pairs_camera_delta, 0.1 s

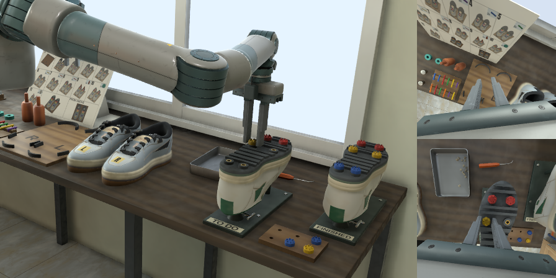R 123 2 1365, -5 94 34, 80 24 -55, 30. L -499 -279 1832, -5 94 33, 100 6 -2, 28. Base. Camera 637, 6 -94 -33

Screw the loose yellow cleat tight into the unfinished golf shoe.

R: position x=+0 y=+0 z=+0 rotation rx=-1.0 ry=+16.2 rz=+5.8 grip=-30 | L: position x=+0 y=+0 z=+0 | base forward=+0 left=+0 turn_left=+0.0
